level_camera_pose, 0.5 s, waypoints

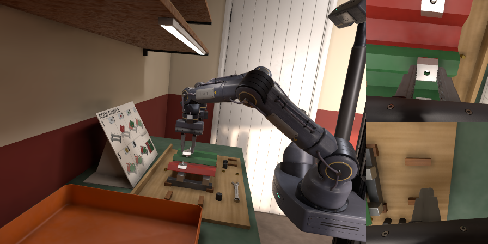R 99 303 1318, 0 100 0, 6 0 100, 0. L 48 319 1063, 0 100 0, -99 0 16, 31. Base. Camera 439, 2 19 98, 100 -9 0
R525576580500600500506500600000 L512580516500600500401500516031 B500500500

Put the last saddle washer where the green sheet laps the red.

L512581515500600500401500516000
